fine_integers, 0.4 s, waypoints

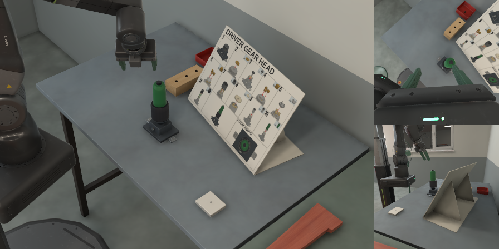R 390 -217 1067, 38 25 -89, 56 -83 1, 80. Base. Camera -607 -1080 2022, 61 42 -67, 57 -82 0
39031,-21742,106750,-28023,-8622,-6821,8035,0,0,0

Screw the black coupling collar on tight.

39121,-21587,106723,-28011,-8633,-6829,8035,4,3,3
